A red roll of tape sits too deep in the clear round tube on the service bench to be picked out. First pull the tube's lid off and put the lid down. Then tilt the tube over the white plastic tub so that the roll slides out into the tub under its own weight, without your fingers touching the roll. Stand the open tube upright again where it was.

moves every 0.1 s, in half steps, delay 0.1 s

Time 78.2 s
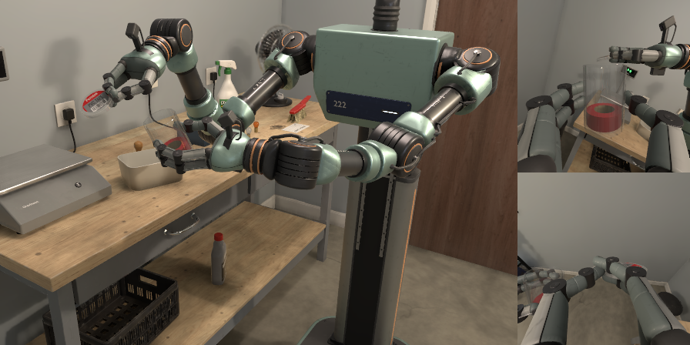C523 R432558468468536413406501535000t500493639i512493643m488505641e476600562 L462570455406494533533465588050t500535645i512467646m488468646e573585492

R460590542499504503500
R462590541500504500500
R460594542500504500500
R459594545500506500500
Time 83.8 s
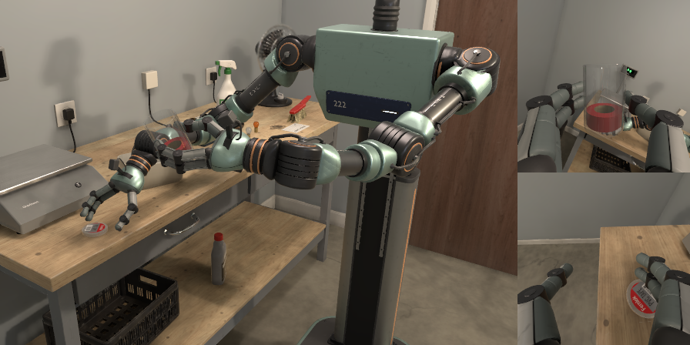C523 R407642513460559429413500549090t500446646i512554647m488554646e475611621 L462570455406494533533465588050t500535645i512467646m488468646e573585492

R514504527
R521512551
R528520574
R531526579
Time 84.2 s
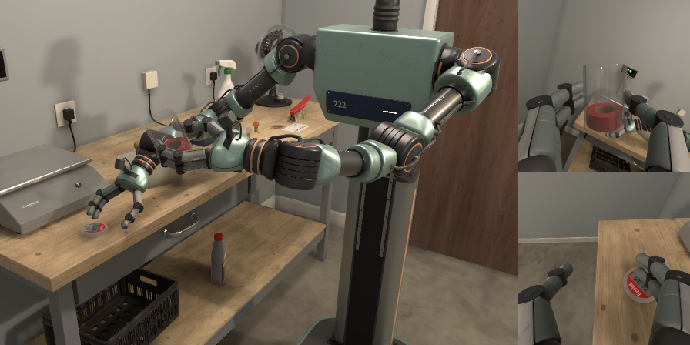C523 R411646522460559430413500549090t500446646i512553647m488554646e474604633 L462570455406494533533465588050t500535645i512467646m488468646e573585492

R529526569
R521526543
R511524514
R498516492
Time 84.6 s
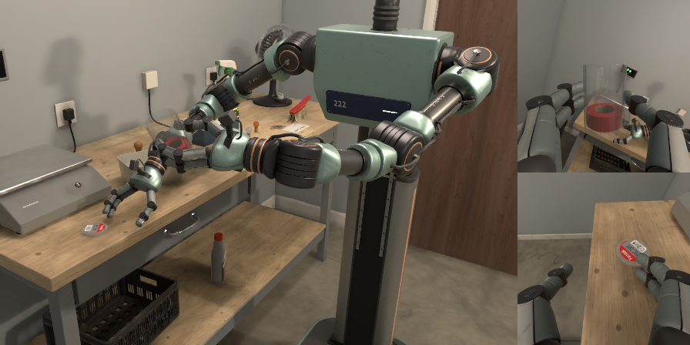C523 R415652532460559429413500549090t500446646i512553647m488554646e473597642 L463570455406494533533465588050t500535645i512467646m488468646e573585492

R487506475
R481500465
R479498461
R481492465
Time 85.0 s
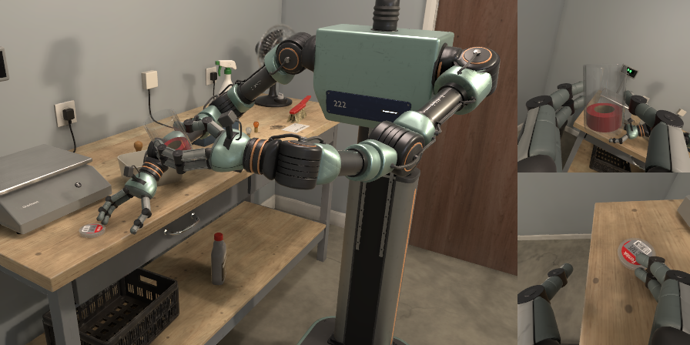C523 R411653525460559429413500549090t500446646i512553647m488554646e476607633 L462570455406494533533465588050t500535645i512467646m488468646e573585492

R485488467
R495476475
R505462488
R508460498
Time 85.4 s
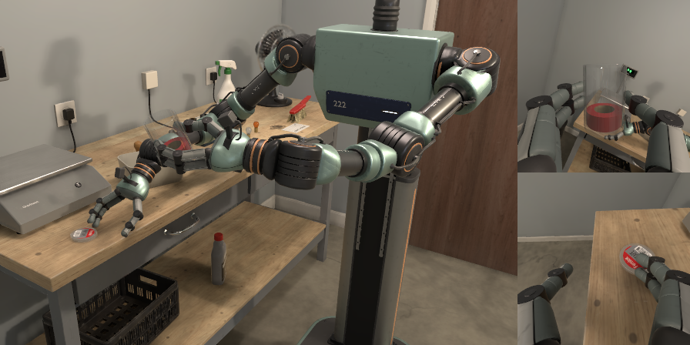C523 R409649520460559429413500549090t500446646i512553647m488554646e475609628 L462570454406494533533465588050t500535645i512467646m488468646e573585492

R507476503
R504488502
hold
hold
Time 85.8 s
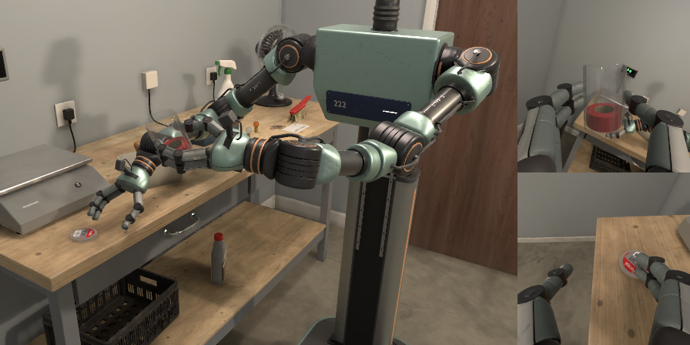C523 R409646520460559430413500549090t500446646i512553647m488554646e474607629 L462570455406494533533465588050t500535645i512467646m488468646e573585492

hold
R509488495
R515476486
R524456474499500498500
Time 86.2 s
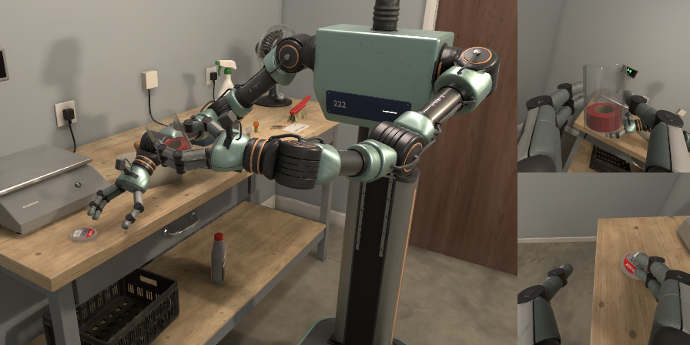C523 R410644518460559429413500549090t500446646i512553647m488554646e474607628 L462570455406494533533465588050t500535645i512467646m488468646e573585492

R534440463
R544424453
R549414450499502498500
R552410450
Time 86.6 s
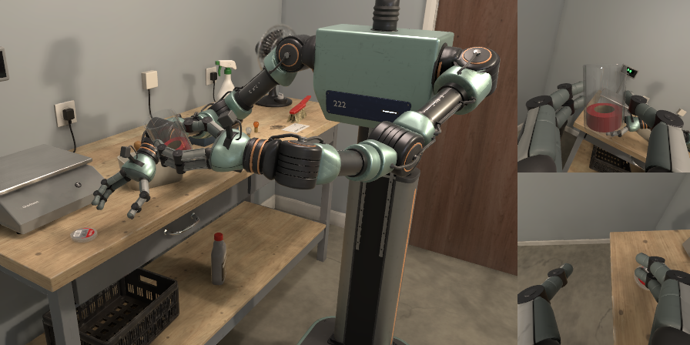C523 R418630509461559429413501549090t500446646i512553647m488554646e474609622 L462570455406494533533465588050t500535645i512467646m488468646e573585492

R555408451497502499500
R555408456496502500500
R556406457495502499500
R556408462496502498500
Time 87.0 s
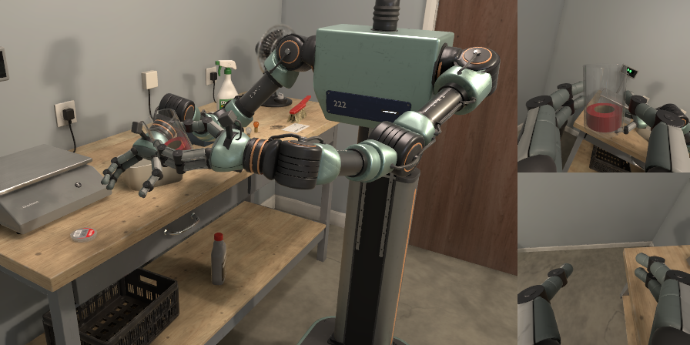C523 R429611499460557429414503551090t500446646i512553647m488554646e475614608 L462570455406494533533465588050t500535645i512467646m488468646e573585492

R559406463495504499500
R558404465495504499500
R558404468495502499500
R559402470493502497500
